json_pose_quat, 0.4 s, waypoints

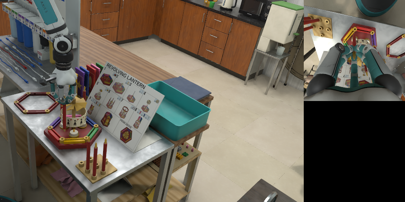R 373 -247 1041, 0 -1 -100, 73 68 -1, 8, tips 0 -12 146, 11 -3 147, 7 9 146, -7 10 147, -12 -4 146. Base. Camera -258 -1159 1715, 70 51 -50, 65 -75 14
{"arm": {"position": [0.373, -0.247, 1.041], "rotation": [0.004, 0.401, 0.916, -0.004], "gripper": 0.008, "thumb": [0.000, -0.012, 0.146], "index": [0.011, -0.003, 0.147], "middle": [0.007, 0.009, 0.146], "ring": [-0.007, 0.010, 0.147], "little": [-0.012, -0.004, 0.146]}, "base": [0.000, 0.000, 0.000]}

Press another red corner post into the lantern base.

{"arm": {"position": [0.370, -0.165, 1.033], "rotation": [0.003, 0.398, 0.917, -0.004], "gripper": 0.005, "thumb": [0.000, 0.005, 0.135], "index": [-0.014, 0.005, 0.128], "middle": [-0.007, -0.011, 0.129], "ring": [0.008, -0.012, 0.128], "little": [0.012, 0.004, 0.128]}}
